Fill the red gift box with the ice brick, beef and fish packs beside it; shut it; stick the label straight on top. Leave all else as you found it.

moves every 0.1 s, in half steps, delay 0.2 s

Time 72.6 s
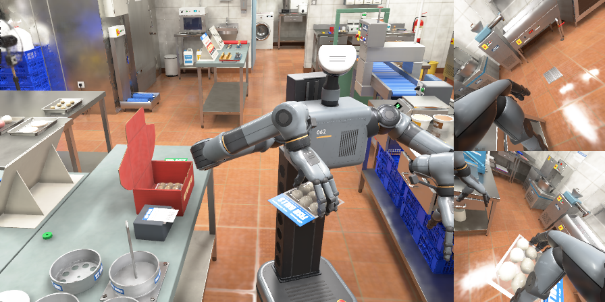C525 R550629447496599513557512418096t517487621i529609621m506606625r482606621e477627511 L648675457501599515497485599096t517513622i529394623m506393625r482393621e701656542

Ri501491503r499494502 B523500501
Rt498511502i501490504r499494502 B516500501
Ri501490504r499494502 B509500500
Ri501489504r499494501
Ri501488504r499494501 B500500494
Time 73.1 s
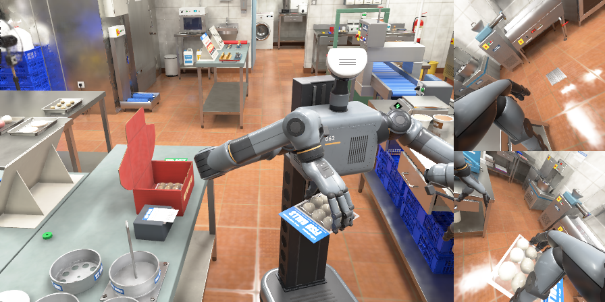C525 R554629434496599513557513419096t518487621i530610621m506606625r482606621e481627496 L652675445501599515497485599096t517513622i529394623m506393625r482393621e705656529

Ri501488504r499495501 B500500488
Ri501488504r499494502 B500500480
Ri501488504r499494502 B500500474
R498500500i501488504r499494502 L498500498 B500500468
Ri501488504r499494502 B500500463
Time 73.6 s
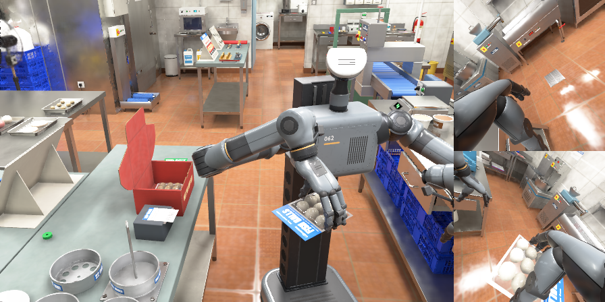C525 R549629436497599512554512417096t518487621i530611621m506606625r482606621e479627498 L647675442502599515501485599096t517513622i529394623m506393625r482393621e704656524

R498498502i501488504r499494501 B500500458
Ri501488504r499494501 B500500453
R498498500i501488504r499494501 B500500447
Rt497511502i501488504r499494502 B500500442
Ri501488504r499494502 B500500438
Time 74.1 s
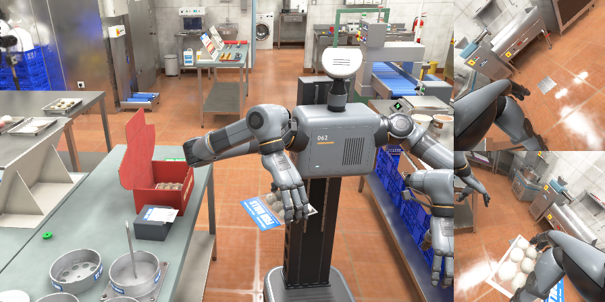C525 R528629444499599513540512409096t518487621i530611621m506606625r482606621e470627515 L626675435504599515516485598096t517513622i529394623m506393625r482393621e696656508

Ri501488504r499494502 L498498502 B499500434
R500498502i501488504r499494502 B499500429
Ri501488504r499494502 L498500502 B500500427
Ri501488504r499494501 B501500424
Ri501488503r499494501 B500500421
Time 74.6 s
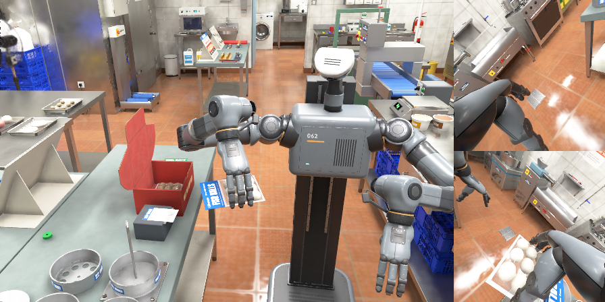C525 R499629464502599513516512402096t517487621i530610621m506606625r482606621e461627546 L592675430508599513540485590096t517513622i529394623m506393625r482393621e678656485

Ri501488503r499494501 B500500417
Ri502489503r499494502 L500498502 B500500416
Ri502490503r499494502 B500500415
R500498502i502491503r499494502 B500500414
Ri502491503r499494502 B500500415
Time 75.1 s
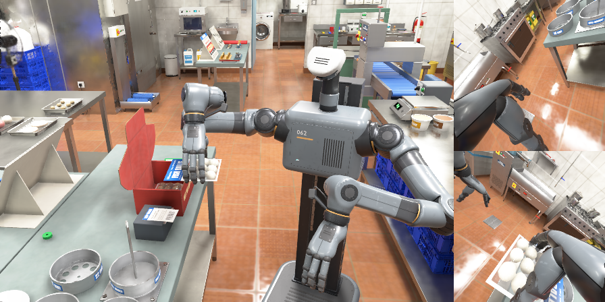C525 R471629496506599512486512402096t517487621i529609621m506606625r482606621e459627586 L549675436511599510565485574096t517513622i529394623m506393625r482393621e649656462

Rt498512502i502491503r499494502 B500500415
Ri502490503r499494502 B500500416
Ri502490503r499494501 B500500418
Ri502490503r499493501 B500500419
Ri502490504r499494502 B500500421
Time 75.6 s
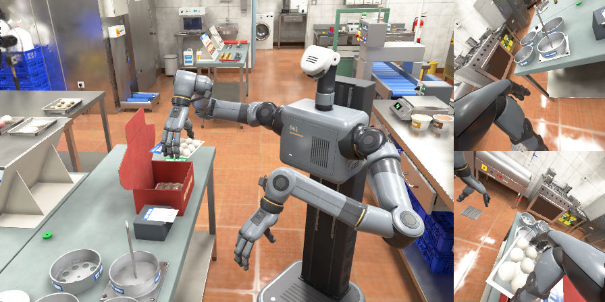C525 R454629538509599509456512411096t517487621i529609621m506606625r482607622e472627627 L509675456514599506585485550096t517513622i529394623m506393625r482393621e612656449

Ri502490504r499493502 B500500424
Ri502489504r499493502 B500500428
Ri502488504r499494502 B500500431
R502498498i502487504r499494502 B500500436
Rt499511502i502487504r499494502 B500500440
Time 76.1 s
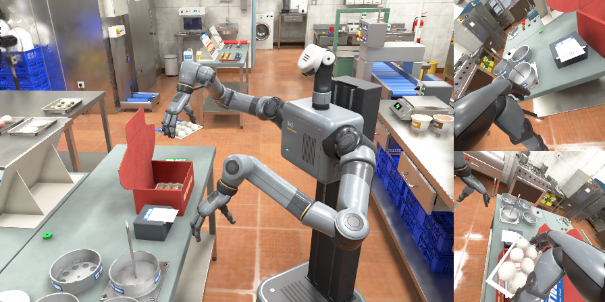C525 R450629578511599506432512428096t517487622i530611621m506606625r482607621e493627659 L480675484515599502596485523096t517513622i529394623m506393625r482393621e576656448

Ri502488504r499493502 B500500445
Ri502488504r499493501 L502498498 B500500449
Rt498511502i502488504r499494501 B500500455
Ri502488504r499494501 L502500498 B500500461
Ri502488504r499494502 B500500466
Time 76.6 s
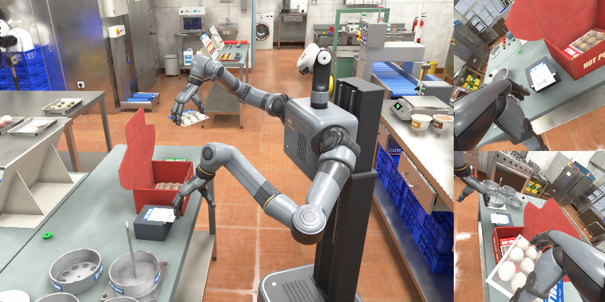C525 R456629608512599504418512444096t518487622i530610621m506606625r482606621e515627678 L465675509515599498599485502096t517513622i529394623m506393625r482393621e549656454

R500498498i502488504r499494502 B500500472
R500498498i502488504r499494502 B500500479
Ri502488504r499494502 B500500485
R499498496i502488504r499494502 L501500496 B500500491
Ri502488504r499494502
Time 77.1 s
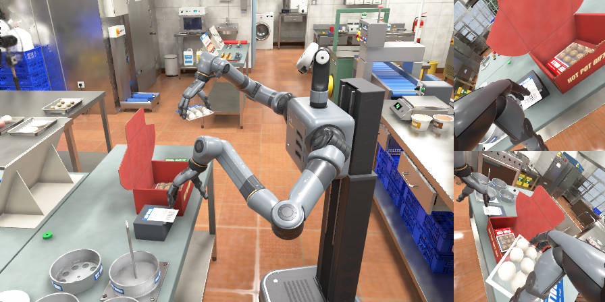C525 R460629622513599502413512453096t518487622i530610621m506606625r482606621e529627686 L459675523515599497598485491096t517513622i529394623m506393625r482393621e536656460

Ri502488504r499494501
Ri502488504r499494501
Ri502488504r499494501
Ri502488504r499494502
R502498500i502488504r499494502
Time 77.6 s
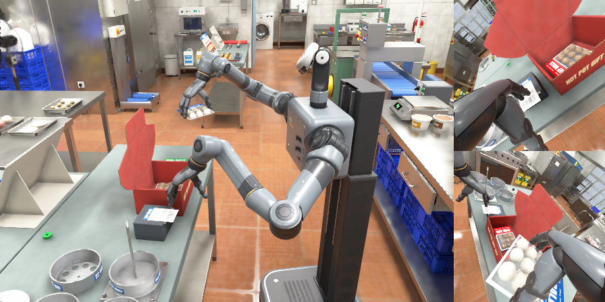C525 R461629623513599502412512454096t518487622i530610621m506606625r482606621e531627687 L459675524515599497598485490096t517513622i529394623m506393625r482393621e534656461

Rt497511502i502488504r499494502
Ri502487504r499494502
Ri502487504r499494502
Ri502488504r499494501
R499500496500498500500i502488503r499494501
R494508489500492500500i502488503r499494501
R484522476498484502500i502489503r499494502
R474540457497474505500i502490503r499494502
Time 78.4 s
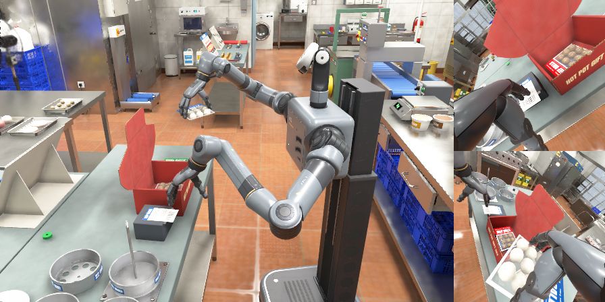C525 R461629623513599502413512453096t517487621i529609621m506606625r482606621e530627687 L459675524515599497598485490096t517513622i529394623m506393625r482393621e534656461

R463554441497464505500i502490503r499494502
R455564428497456505500i502490503r499494502
R451570422497452505500i502490503r499494502
R450574420495450507500i502490503r499494502
R452574420495450507500i502490503r499494501
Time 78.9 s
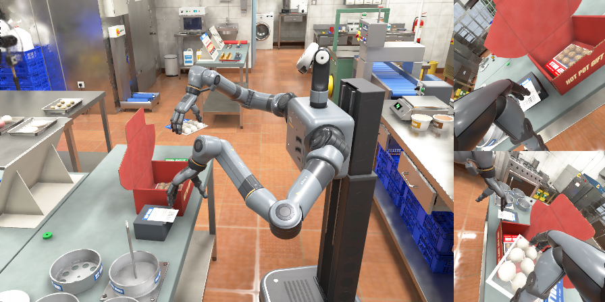C525 R451643608509600503432508428096t517487621i529608621m506606625r482607622e521635681 L459675524515599497598485490096t517513622i529394623m506393625r482393621e534656461

R452574420495448507500t498512502i502490503r499494501
R453570422495450507500i502490503r499494501
R455566428495456507500i502490503r499494502
R463554439497464507500i502490503r499494502
R474538457497474505500i502490504r499494502
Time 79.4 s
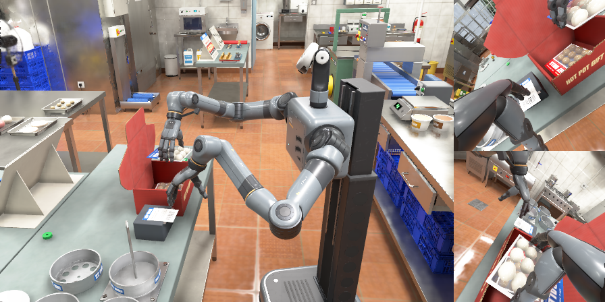C525 R437663587503600502472503404096t517487621i529609621m506606625r482606621e506645663 L459675524515599497598485490096t517513622i529394623m506393625r482393621e534656461

R484520476497484505500i502490504r499493502
R495506493498492502500i502489504r499493502
Ri502487504r499494502
R502498500t499511502i502487504r499494502
Ri502488504r499494502
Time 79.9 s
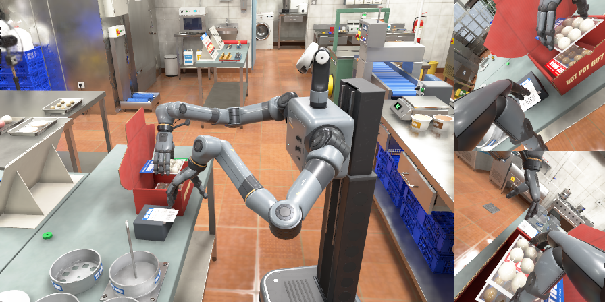C525 R432671579500600500490500401096t517487622i530610621m506606625r482607621e500648652 L459675524515599497598485490096t517513622i529394623m506393625r482393621e534656461

R500502500i502488504r499493501
R498510500500500502500i502488504r499494501
R498524502i502488504r499494501
R500546502500500502500t498511502i502488504r499494502
R500564500i502487504r499494502
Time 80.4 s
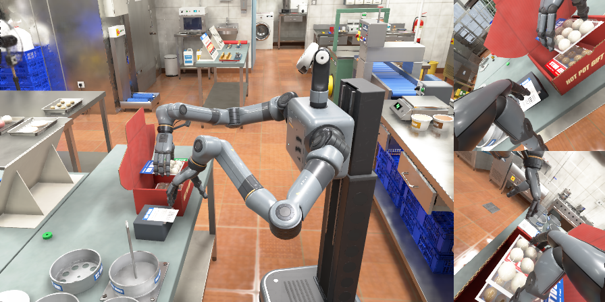C525 R432673578499600500490500401096t518487622i530610621m506606625r482606621e501648652 L459675524515599497598485490096t517513622i529394623m506393625r482393621e534656461

R500568500i502487504r499494502
R500562500i502488504r499494502
R502552500i502488504r499494501
R500536500i502488504r499494501
R500520500i502488504r499494501
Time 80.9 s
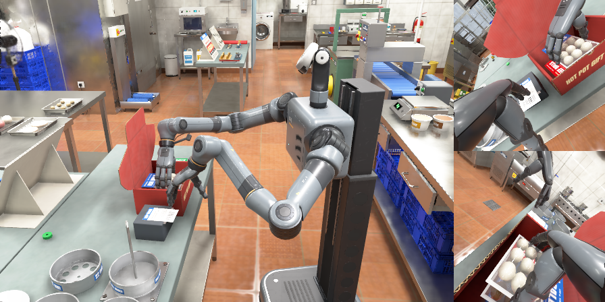C525 R432690579499600500490500401096t518487621i530610621m506606625r482606622e503655652 L458675524515599497598485490096t517513622i529394623m506393625r482393621e534656461

R500510500t497511502i502488504r499494502
Ri502488504r499494502
R502500500i502487504r499494502
Ri502487504r499494502
Ri502488504r499494502
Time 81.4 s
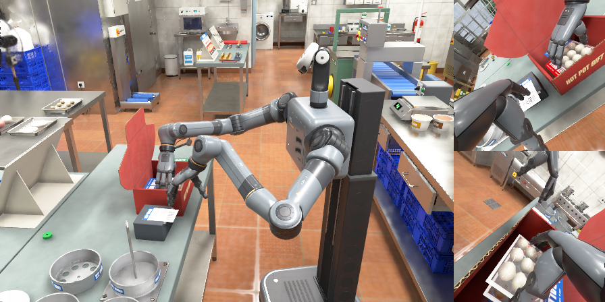C525 R432694579499600500490500401096t517487621i530610621m506606625r482606621e504657652 L459675524515599497598485490096t517513622i529394623m506393625r482393621e534656461

Rt499507501i501492502m500493501r499496501
R500500500t500502500i500498500m500498500r500499500
Rt500499500i500501500m500501500r500501499
Ri500502499m500502499r500502499
Ri500502499m500502499r500503499
Rt500499500i500503499m500503499r500503499
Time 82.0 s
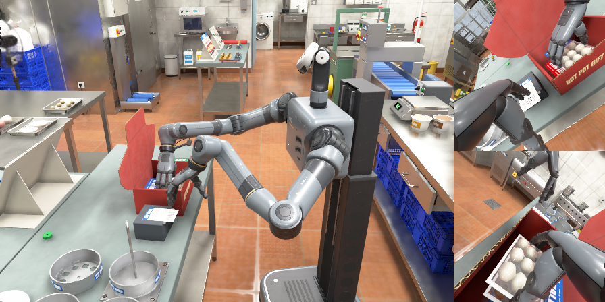C525 R432694579499600501490500401096t517485621i530610620m506607625r482607621e504657652 L459675524515599497598485490096t517513622i529394623m506393625r482393621e534656461

Rt500495498i501507495m500506496r499506496
Rt500487493i501512491m500511493r499509494
Rt500486492m500510494
Rt500493496i501505496m500505497r499505496
Rt500500499i500500501r500502498
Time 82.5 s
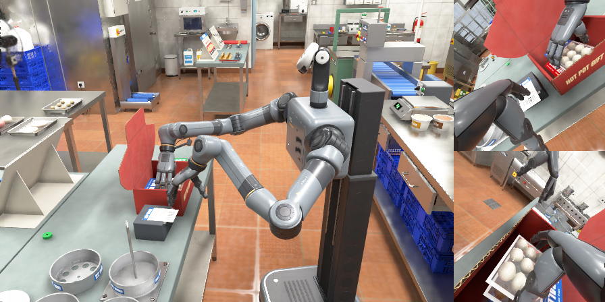C525 R432694579499600500490500401096t517478618i530618615m506614620r481614617e504657652 L459675524515599497598485490096t517513622i529394623m506393625r482393621e534656461

Rt500504502i500497503
Ri500496503
Ri499496503
hold
Li500499500
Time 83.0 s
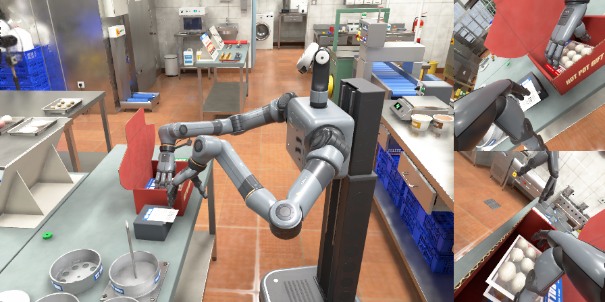C525 R432694579499600500490500401096t517473615i531621614m506619617r481619613e504657652 L459675524515599497598485490096t517513622i529394623m506393625r482393621e534656461

Lt500505498i501494497m500497498r500499500
Lt500513494i501487493m500490494r499494497
Lt500519489i502481488m500486491r499490494
Lt500518488i502480485m500480486r498482487
Lt500512491m500486489
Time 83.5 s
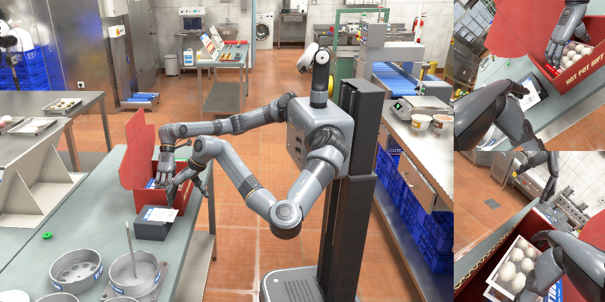C525 R432694579499600500490500401096t517475616i530619616m506619617r481619613e504657652 L459675524515599497598485490096t517521618i530388621m506387621r482389619e534656461

Li501493493m500491493r499492493
Lm500497497r499493494
hold
Lt500502497r500497497
hold
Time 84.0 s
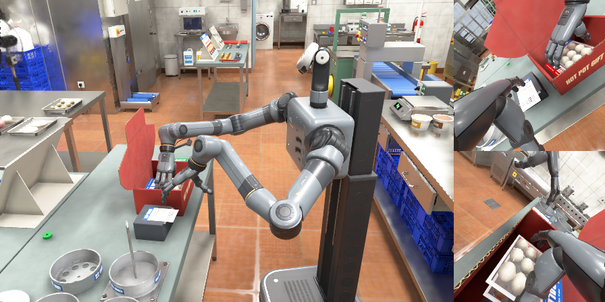C525 R432694579499600500490500401096t517474616i530619616m506619617r481619613e504657652 L459675524515599497598485490096t517536608i532370607m506369608r480371606e534656461

hold
R500492500 L493496511501500506500
R500480500 L488492526502502512500
R500460500 L477486550503504520500
R503442504 L466480572502506530500
R504430514498502500500 L456476587503506538500
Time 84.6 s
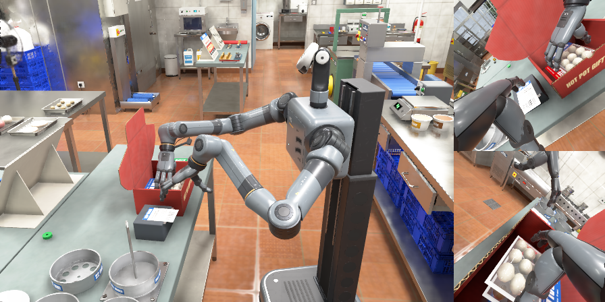C525 R432692579499600500490500401096t517474616i530619616m506619617r481619613e504656652 L457674527511599497599489490096t517537606i532370606m506369607r480370604e533656462

R506428529494506501500 L453474596504506542500
R510438555490510503500 L450472602505506546500
R516458585486514504500 L450472604505508546500e465508553
R521478606482518503500e568504583 L450474602504508544500e467506555
R523488618478520503500e583506585 L452476600506506544500e472510559
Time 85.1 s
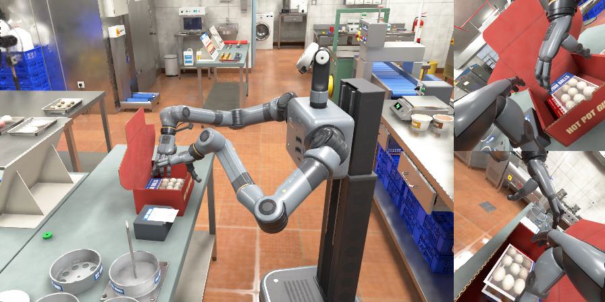C525 R433675585497600496485496401096t517474616i530619616m506619617r481619613e506652659 L444667550476597501596524485096t517537606i532370606m506369607r480370604e524659474

R523492622479520505500 L454478591506506542500e476510558
R523494622479520505500 L461482578503506536500e481508551
R523494622478520503500 L471486555504506526500
R521490620480522503500 L482492533502504516500
R515478605484524498500 L492496515501502510500
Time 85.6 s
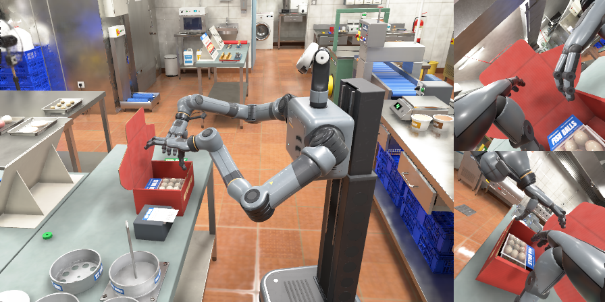C525 R439670616489597478468476408096t517474616i530619616m506619617r481619613e529653680 L430660576442581507579558482096t517537606i532370606m506369607r480370604e516661490

R505460580489524492500
R489434548495524482500
R475412522502524473500
R466398503505524467500
R463388493507526465500
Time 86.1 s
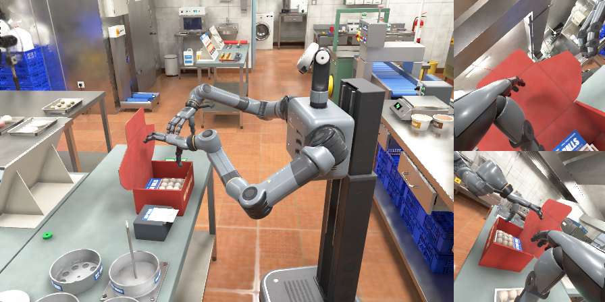C525 R442661640487594468448467421096t517474616i530619616m506619617r481619613e541651687 L428659581436576509574565481096t517537606i532370606m506369607r480370604e515661493

R462388487507528467500
R459388480508528471500
R457398466509530480500
R454406450509534491500
R452418434510538501500
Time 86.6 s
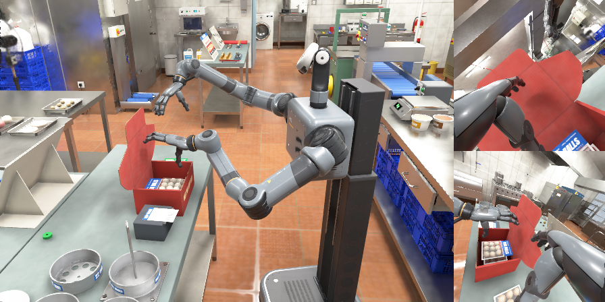C525 R432632639511596474423492436096t517474616i530619616m506619617r481619613e521630681 L428659581436576509574565481096t517537606i532370606m506369607r480370604e515661493

R448426420513540508500
R453438412516536510500
R460450405515528508500
R473468395518518501500
R484488389521508495500
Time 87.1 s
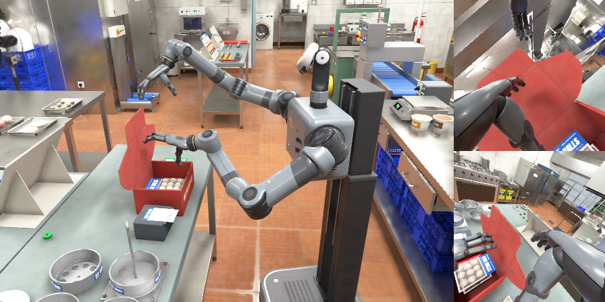C525 R419610622505598482406499466096t517474616i530619616m506619617r481619613e505617667 L428659581436576509574565481096t517537606i532370606m506369607r480370604e515661493

R496504389521500491500
R504512400519494489500
R506512428513494492500
R504508457507496495500e494484469
R501504482504498497500e498490484
